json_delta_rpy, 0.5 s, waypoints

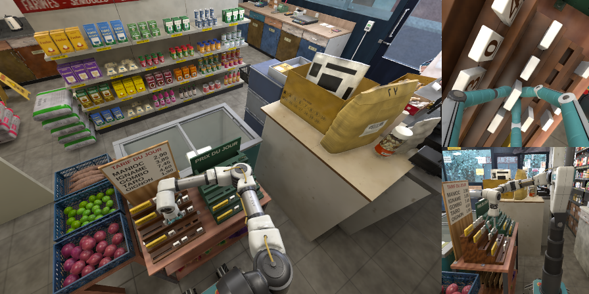R 493 -4 138, 13 1 -99, -99 0 -13, 10, tips 0 -13 200, 8 7 201, -8 7 201. Base. Camera 47 -46 1184, 56 -33 -76, -51 -86 0

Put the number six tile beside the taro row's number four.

{"arm": {"position": {"x": -24.9, "y": -17.8, "z": 96.7}, "rotation": {"roll": 0.0, "pitch": 0.2, "yaw": 0.0}, "grip": 0.00, "thumb": {"thumb_x": 0.0, "thumb_y": 17.3, "thumb_z": -5.9}, "index": {"index_x": -11.5, "index_y": -12.6, "index_z": -5.9}, "middle": {"middle_x": 10.1, "middle_y": -11.3, "middle_z": -5.2}}, "base": {"forward": 0.1, "left": 0.0, "turn_left": 0.0}}
